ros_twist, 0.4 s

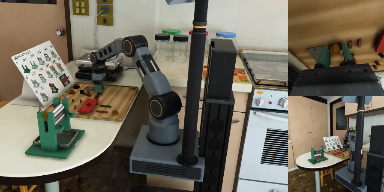R 475 -329 802, 0 0 -100, -1 100 0, 36. Base. Camera -53 1248 1436, 15 -91 -38, -98 -18 2

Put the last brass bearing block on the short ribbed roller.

twist: {linear: {x: 0.000, y: 0.000, z: 0.000}, angular: {x: 0.00, y: 0.00, z: 0.00}}
gripper: {position: 0.000}
cmd_vel: {linear: {x: 0.000, y: 0.000}, angular: {z: 0.000}}
